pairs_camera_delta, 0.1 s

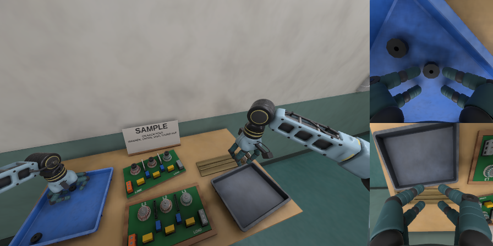R 231 146 504, 0 81 58, -96 16 -23, 24, tips 19 -20 131, 19 20 131, -19 20 131, -19 -21 131. L -503 318 567, 0 81 58, 61 -46 64, 32, tips 19 24 109, 19 -24 109, -19 -25 109, -19 24 109. Base. Camera 589, 0 -81 -58

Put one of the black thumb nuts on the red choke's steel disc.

R: position x=+0 y=+0 z=+0 rotation rx=-0.1 ry=+0.0 rz=+0.0 thumb thumb_x=+0 thumb_y=+0 thumb_z=+0 index index_x=+0 index_y=+0 index_z=+0 middle middle_x=+0 middle_y=-1 middle_z=+0 ring ring_x=+0 ring_y=+0 ring_z=+0 | L: position x=-1 y=+2 z=+1 grip=+1 thumb thumb_x=+0 thumb_y=+0 thumb_z=+0 index index_x=+0 index_y=+0 index_z=+0 middle middle_x=+0 middle_y=+0 middle_z=+0 ring ring_x=+0 ring_y=+0 ring_z=+0 | base forward=+0 left=+0 turn_left=+0.0
